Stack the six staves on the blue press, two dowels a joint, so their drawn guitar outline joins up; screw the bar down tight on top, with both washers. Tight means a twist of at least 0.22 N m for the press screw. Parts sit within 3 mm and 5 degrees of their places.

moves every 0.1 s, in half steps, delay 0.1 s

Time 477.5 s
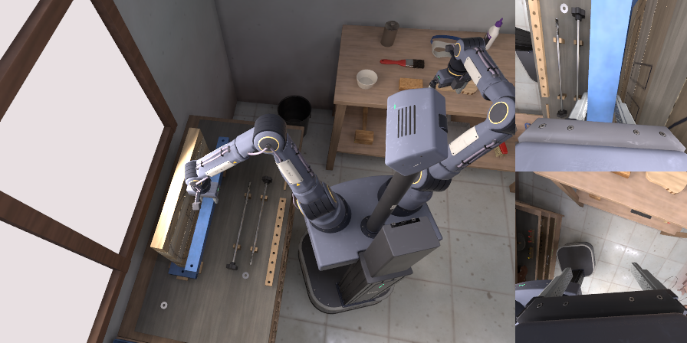C563 R652782464500600500598500520110e653709388 L425814380500600499402500517044e492715388

L486402503e521484472
L477394507e510492480
L467392506
L457392510
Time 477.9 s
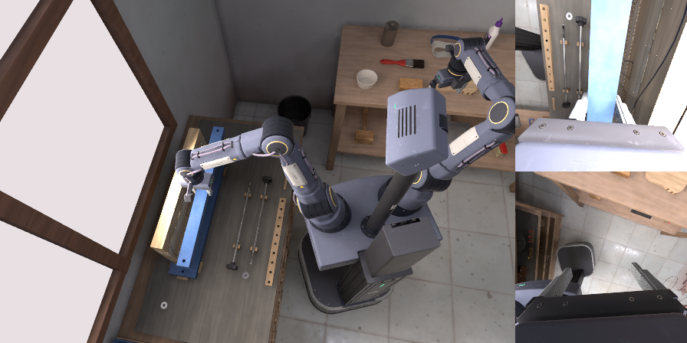C563 R652782464500600500598500520110e653709388 L422795381501600500402501517044e496711382

L436416514500502502500e453532542
L417446522
L414480521
L428500516498502502500
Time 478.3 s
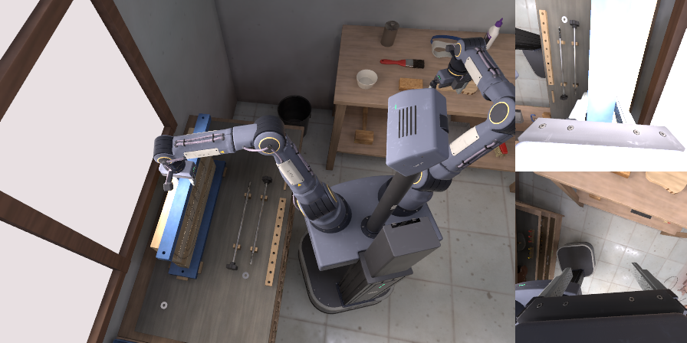C563 R652782464500600500598500520110e653709388 L410779384501600501402500519044e487717389

L459514508498502502500
L486518501
L502510500
hold
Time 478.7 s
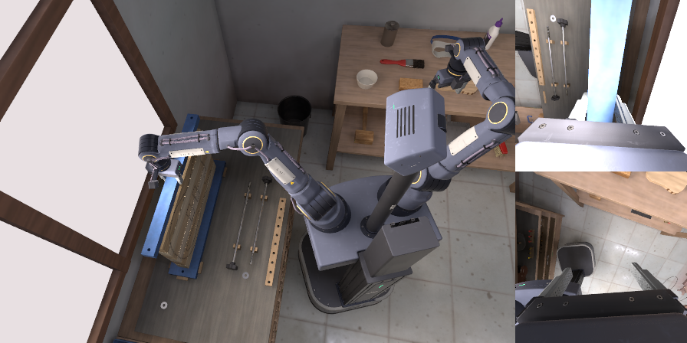C563 R652782464500600500598500520110e653709387 L399783387500600500402500519044e477725393

L504490499
hold
hold
L504490497
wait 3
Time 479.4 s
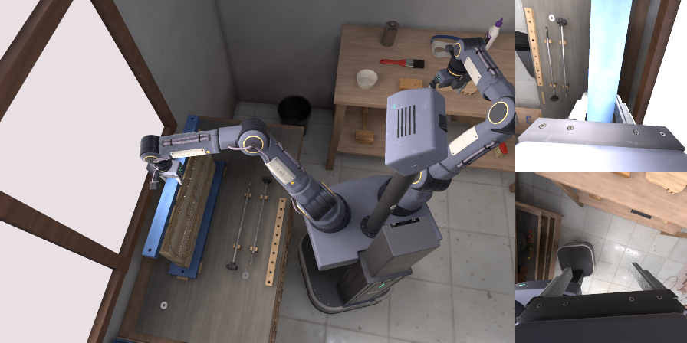C563 R652782464500600500598500520110e653709388 L399784387500600500402500519044e477725393

hold
L506488499
hold
L506490497
hold
L504490497
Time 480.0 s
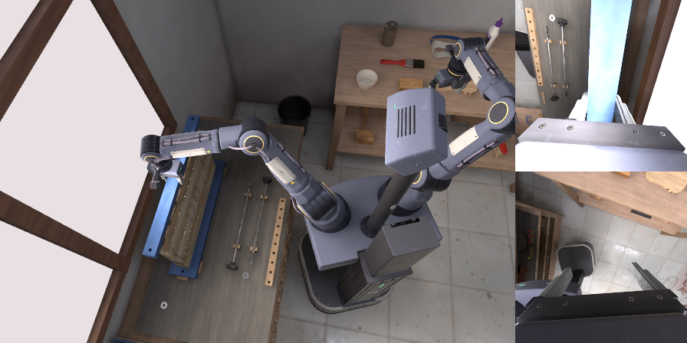C563 R652782464500600500598500520110e653709388 L399784387500600500402500519044e478725393

hold
L504494499
L504500499
L504506499
L504512497500500500516
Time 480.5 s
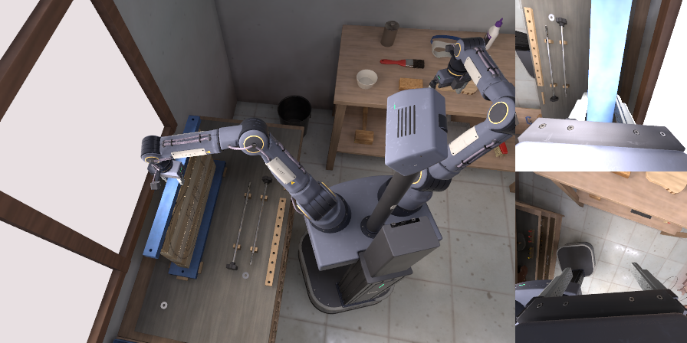C563 R652782464500600500598500520110e653709388 L399785387500600500402500519044e478725393

L504508497
hold
hold
L502498500
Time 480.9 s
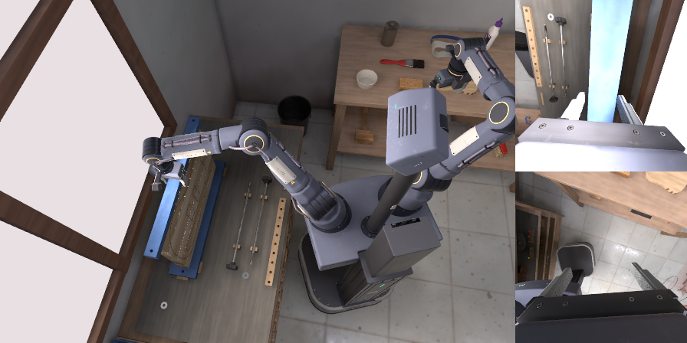C563 R652782464500600500598500520110e653709388 L400787387500600500402500519060e478725393

L502490500
L502478498
L501462496
L502448498
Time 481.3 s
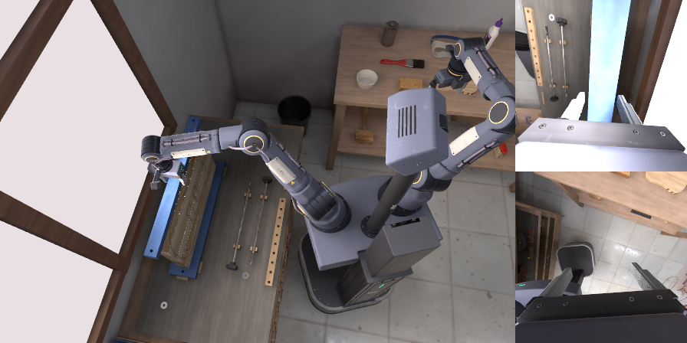C563 R652782464500600500598500520110e653709388 L399784387500600500402500519060e478725393

L502452500
L504466497
L504482497
hold
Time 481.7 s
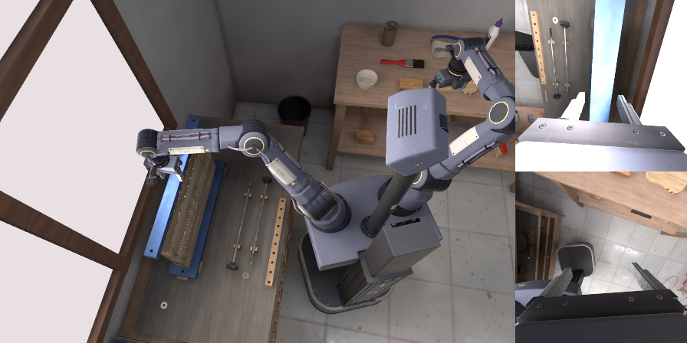C563 R652782464500600500598500520110e653709388 L400776387500600500402500519060e477725391

L502498498
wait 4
L500500498
hold
hold
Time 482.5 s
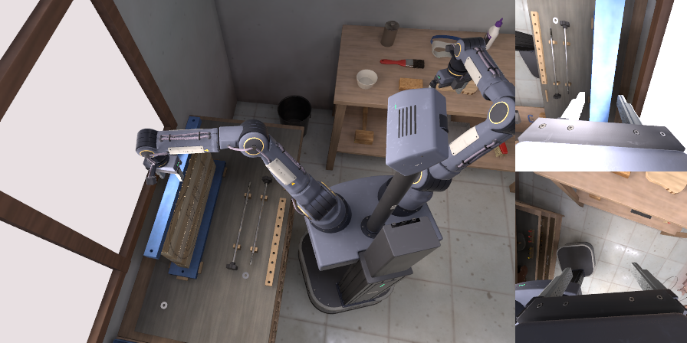C563 R652782464500600500598500520110e653709388 L399776387500600500402500519060e477725391

hold
B503499499
B513494499
B528488499
B541483499
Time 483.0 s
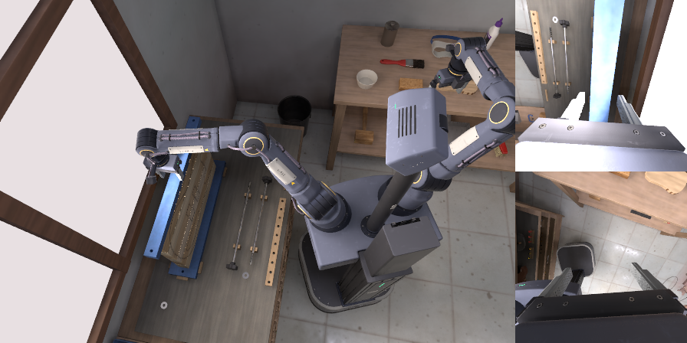C563 R652782465500600500598500519110e654709390 L400776388500600500402500520060e478725393

B549479498
B550479498
B544481498
B533486498
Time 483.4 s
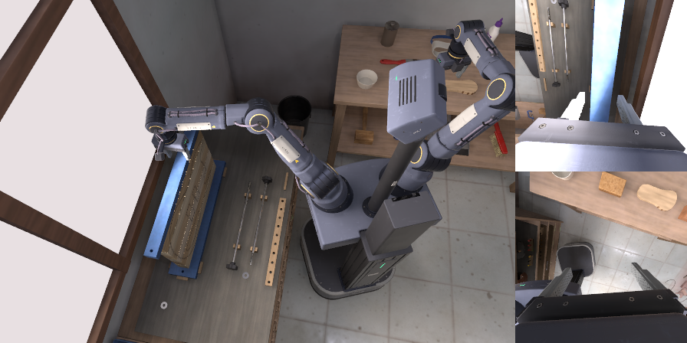C563 R657783487500600500598500519110e658709410 L404775411500600500402500520060e482725414

B519492499
hold
hold
hold
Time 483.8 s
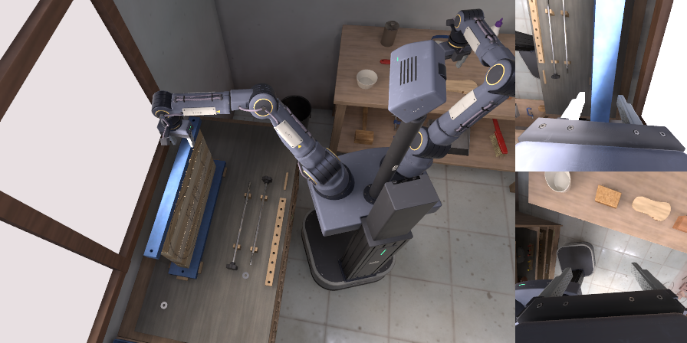C563 R660783496500600500598500519110e660709418 L407775421500600500402500520060e484725424

hold
hold
hold
hold
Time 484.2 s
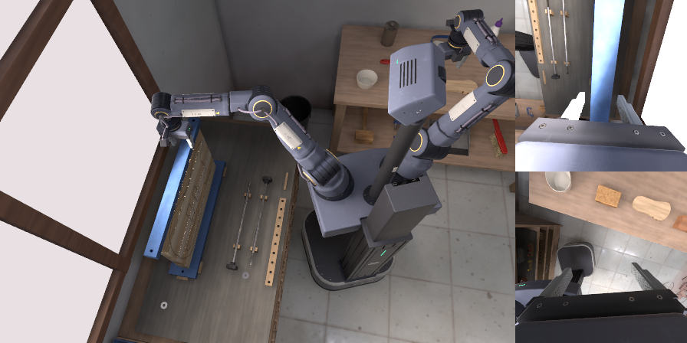C563 R660782496500600500598500519110e660709419 L406776421500600500402500520060e484725424

hold
hold
L503498495500502500480
L509498484500510500500
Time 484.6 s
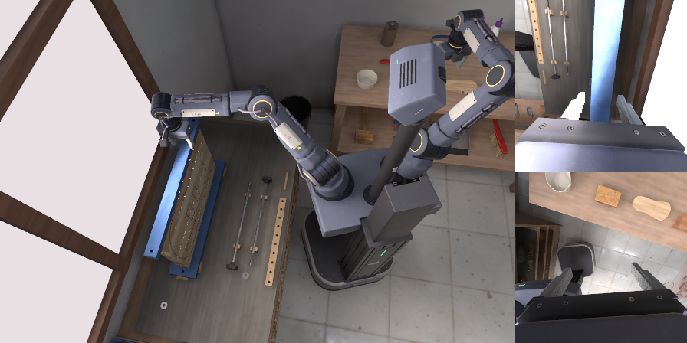C563 R660782496500600500598500519110e660709419 L406776420500600500402500520060e484725424

L514500471500520500500
L522500457500530500500
L525500450500536500500
L527500443500540500500
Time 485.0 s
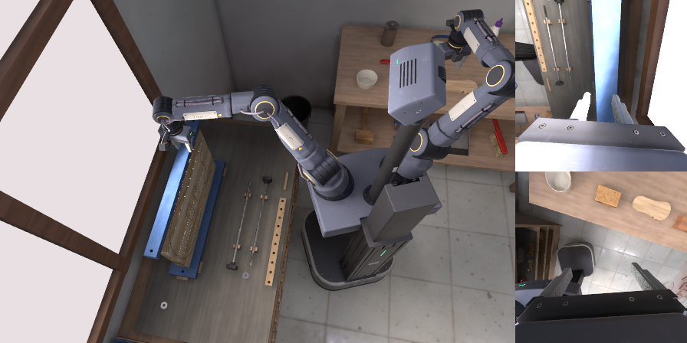C563 R660782496500600500598500519110e660709419 L409776415500600500406500533040e487722421

L527500443500540500500
L527500443500538500500
L527502443500540500500
L527506443500540500500
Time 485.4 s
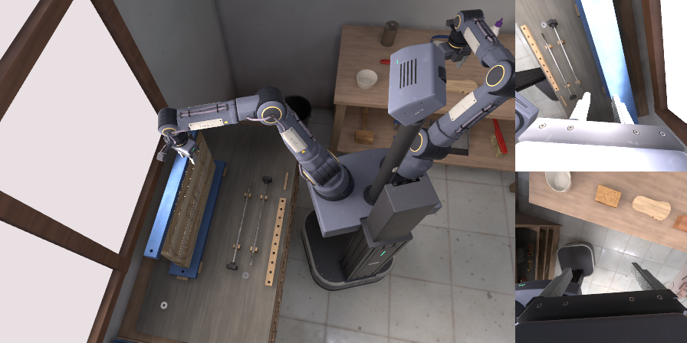C563 R660782495500600500598500519110e660709419 L414776404500600500419500558040e492716413

L527510443500540500500
L526516446500538500500
L526522446500538500500
L526530446500538500500
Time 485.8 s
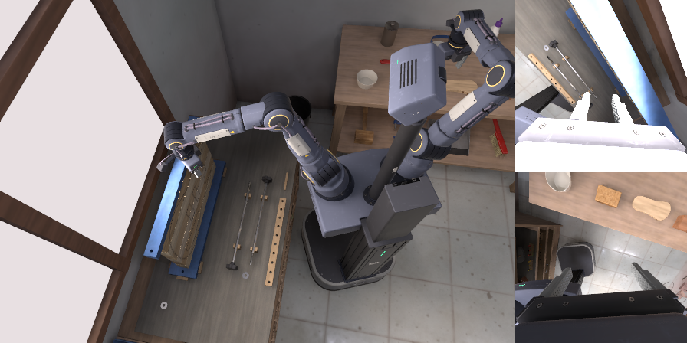C563 R660782495500600500598500519110e660709419 L419779393500600500439500579040e496712405

L526536446500538500500
L526546446500538500500
L525554444500540500500
L526558446500540500500
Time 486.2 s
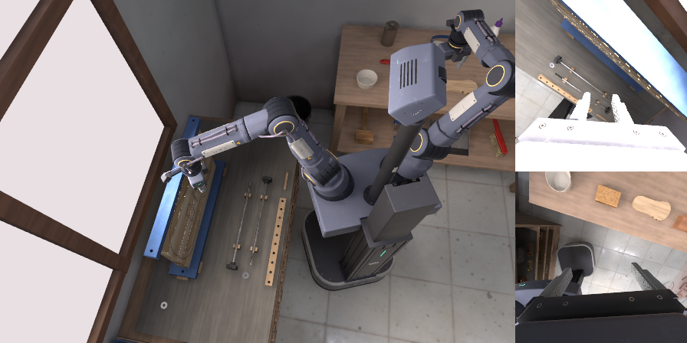C563 R660782495500600500598500519110e660709419 L424787381500600500463500593040e499711399

L528560445498540500500
L528560445498540500500
L526558446500538500500
L525560444500538500500
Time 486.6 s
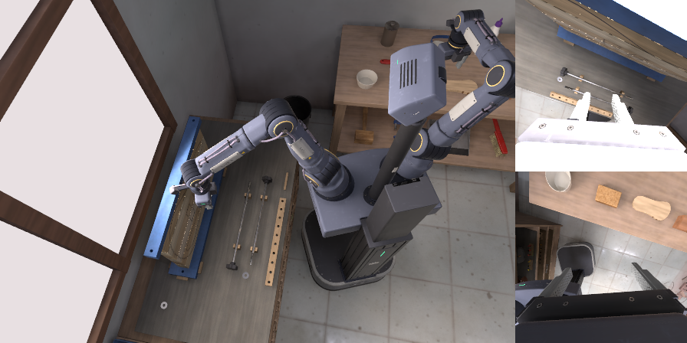C563 R660782495500600500598500519110e660709419 L430799370500600500492500600040e496712399

L526560446500540500500
L526560446500540500500
L525562444500540502500
L526560446500540502500
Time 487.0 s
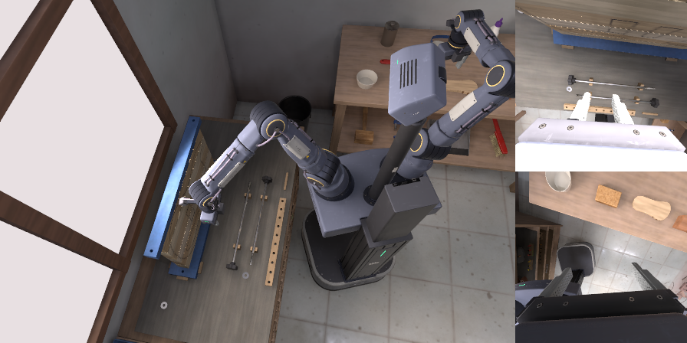C563 R660782495500600500598500519110e660709419 L435812359501600500520500598040e489716400

L526558446498540500500
L527560443498540500500
L526560446500540500500
L528562445500540500500
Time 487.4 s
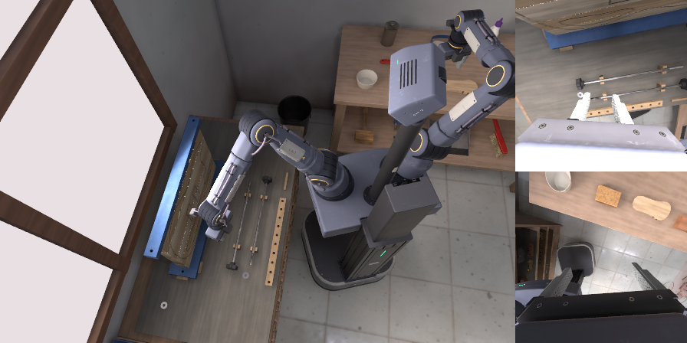C563 R660782495500600500598500519110e660709419 L440825347500600500547500588040e480722397

L526560446500540500500
L526558446500540502500
L526560446500540502500
L526560446498540500500
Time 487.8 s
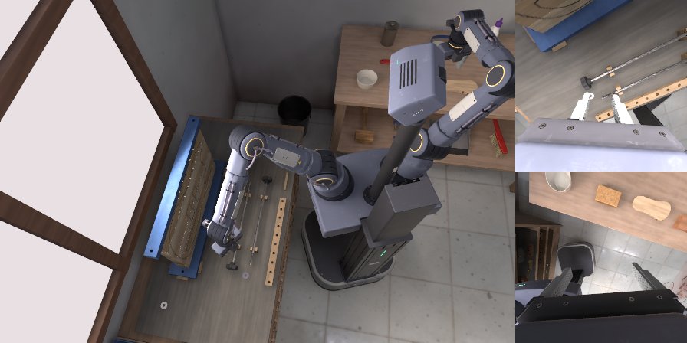C563 R660782495500600500598500519110e660709419 L445839336500600501570499571040e472730389

L526560446498540500500e472546453
L526560448500538500500
L526558448500538500500
L520546457500532500500
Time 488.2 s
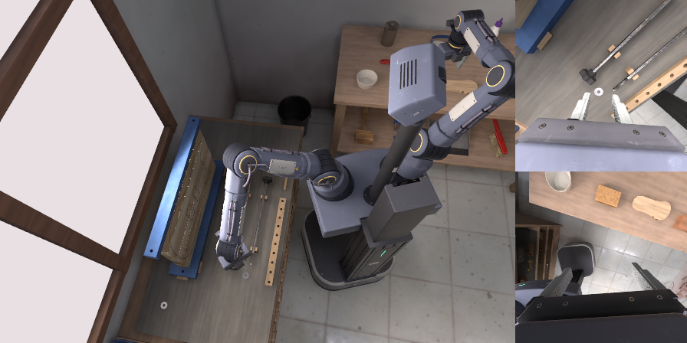C563 R660782495500600500598500519110e660709419 L450852325501600500588499548040e466739379

L514530471498522502500
L509516486
L505504495500504500500
hold
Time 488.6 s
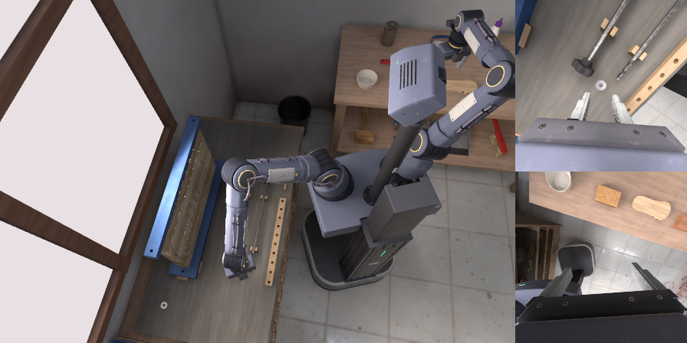C563 R660782495500600500598500519110e660709419 L454859318500600500594500533040e465745372

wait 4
L500500502
hold
L500500502
hold
hold
hold
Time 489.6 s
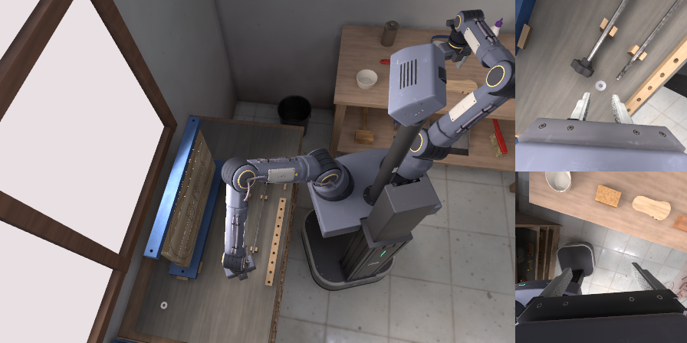C563 R660782495500600500598500519110e660709419 L454859318501600500595499532040e465745372

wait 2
L500512500
L500528500
L500546500
L500556500
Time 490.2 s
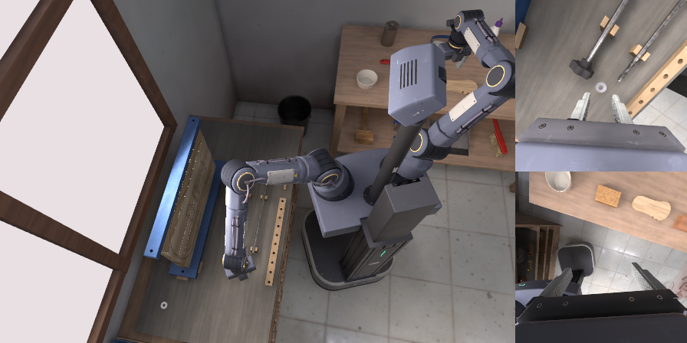C563 R660782495500600500598500519110e660709419 L453863318500600500595499532040e464747371

L500556502
L502546500
L502532500
L502522500
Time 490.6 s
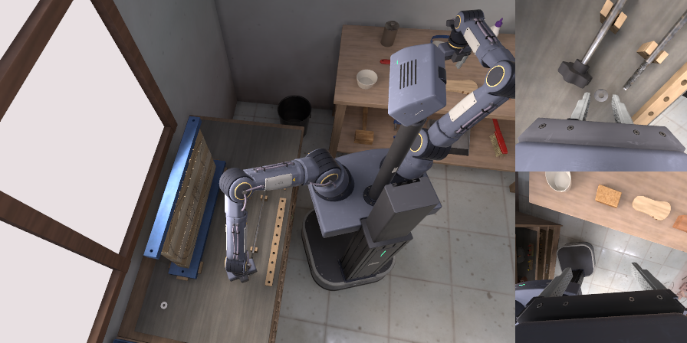C563 R660782495500600500598500519110e660709419 L453874318501600500595499532040e461754367

L500510500
hold
L500500502500500500497
hold
hold
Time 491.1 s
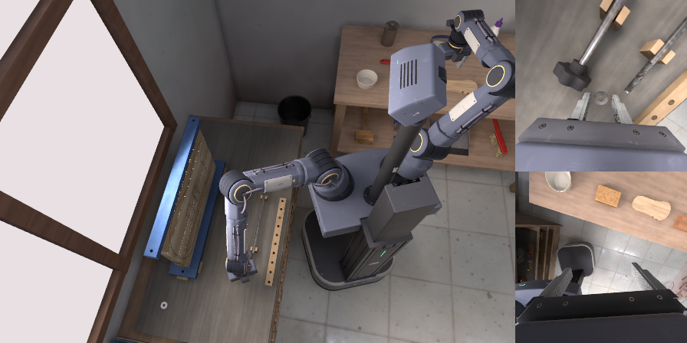C563 R660782495500600500598500519110e660709419 L453876318500600500595499533040e461756366

L502500500500500500497
hold
L502500500500500500497
hold
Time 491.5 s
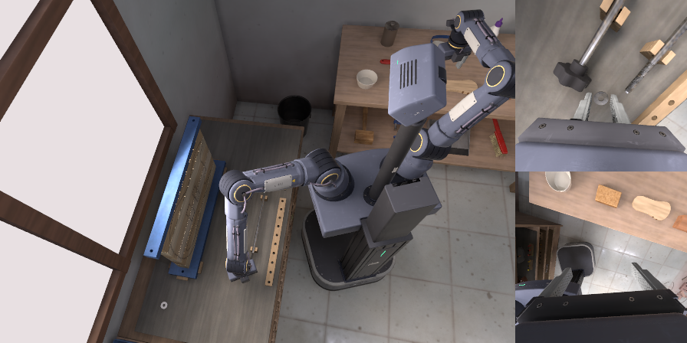C563 R660782495500600500598500519110e660709419 L453876318500600500595500533034e461756366

L502500500500500500497
hold
L502500500500500500497
hold
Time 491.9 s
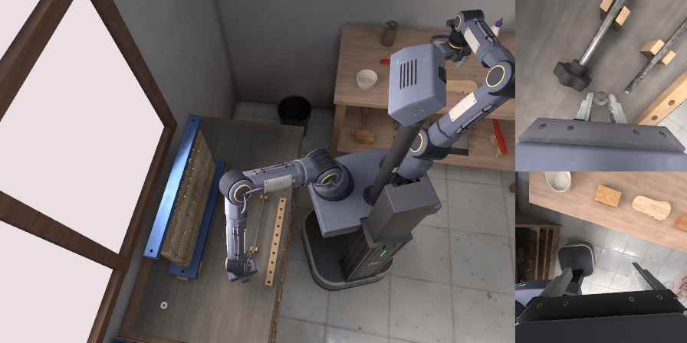C563 R660782495500600500598500519110e660709419 L453876318500600500595500532028e461756366

L500500500500500500497
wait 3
L502492500
L502480500
L500464500e503478516
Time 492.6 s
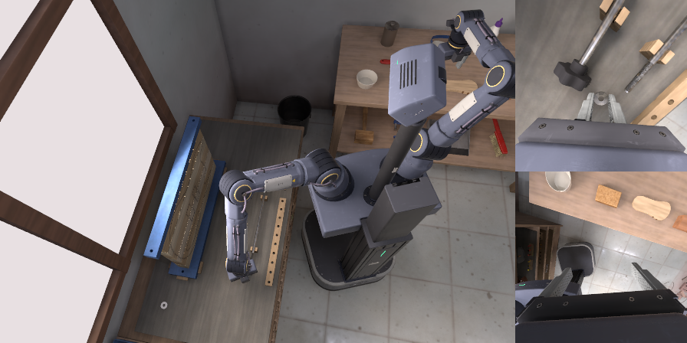C563 R660782495500600500598500519110e660709419 L453875318500600500595500532026e461756366

L500456502e504472522
L500460502
L502472500
L502486500
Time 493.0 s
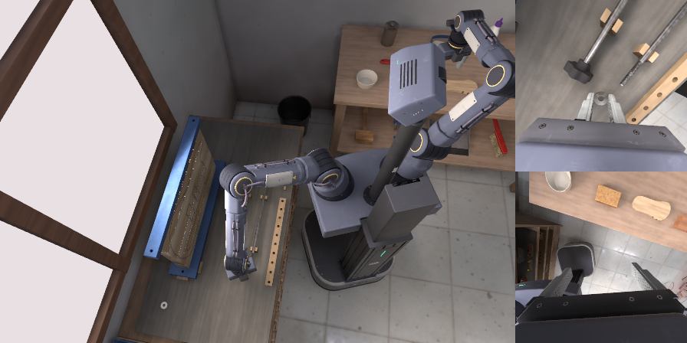C563 R660782495500600500598500519110e660709419 L453868318500600500595500533026e462751369

hold
hold
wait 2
L500482500
L500460502
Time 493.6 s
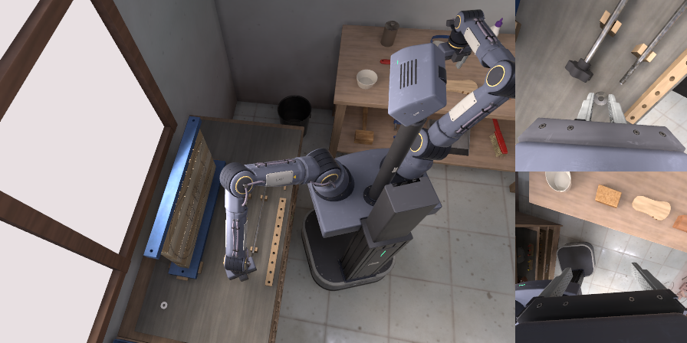C563 R660782495500600500598500519110e660709419 L453866318500600500595500532026e462750370

L497438513500496500500
L492422530500494500500
L482420555500490500500
L479422576500484500500
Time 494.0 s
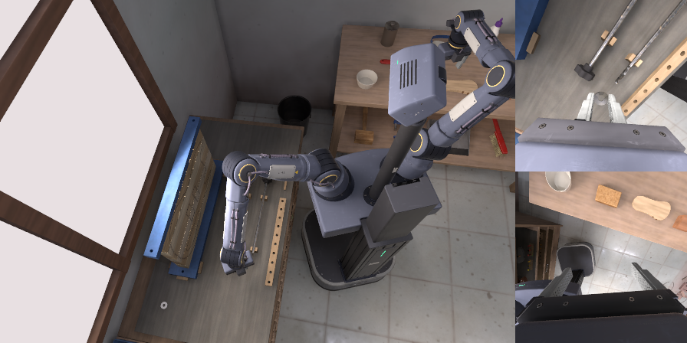C563 R660782495500600500598500519110e660709419 L452853322500600500594500535026e466741375

L475424587500482500500
L475426587500484500500
L474426585502484500500
L474426583502482500500
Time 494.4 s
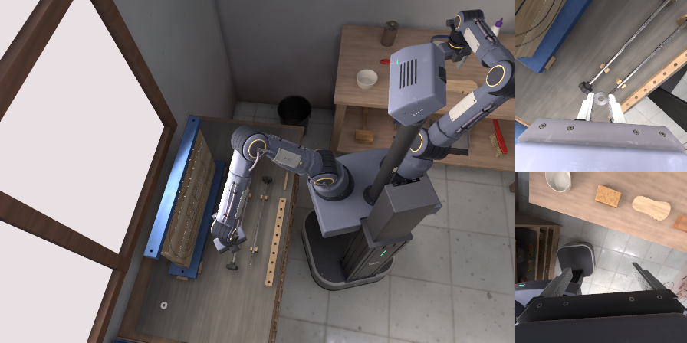C563 R660782495500600500598500519110e660709419 L446837340500600500589501546026e475727389

L472424585500482500500
L474426585500484498500
L474426585502482498500
L474426583500482500500
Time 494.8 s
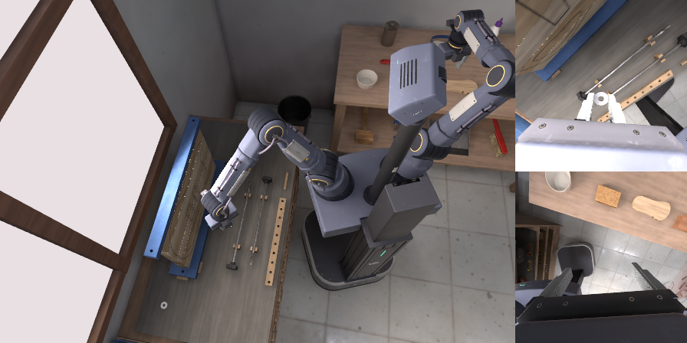C563 R660782495500600500598500519110e660709419 L441821358500600500582500557026e488716396

L472424585500482500500
L473424587500482500500
L472426585502482500500
L472424585502482500500
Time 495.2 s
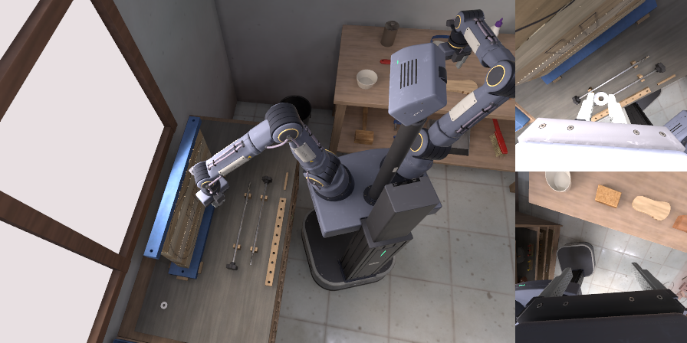C563 R660782495500600500598500519110e660709419 L435806376500600499574501567026e501710393

L473424587502482500500
L475426587500482500500
L474428585500484500500
L472428585500484500500
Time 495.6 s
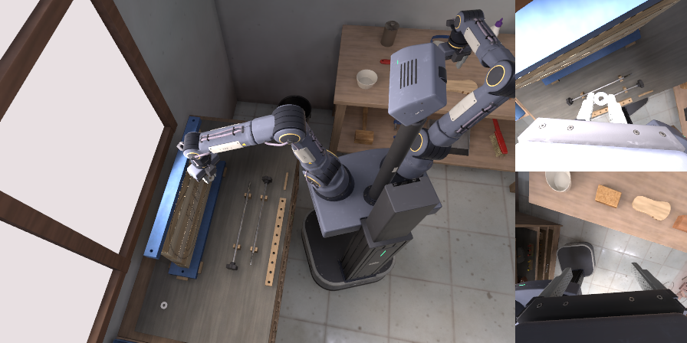C563 R660782495500600500598500519110e660709419 L429790395500600499565500576026e504709391

L471436590502482500500
L470442596502480500500
L468456602500480500500
L466472605500478500500
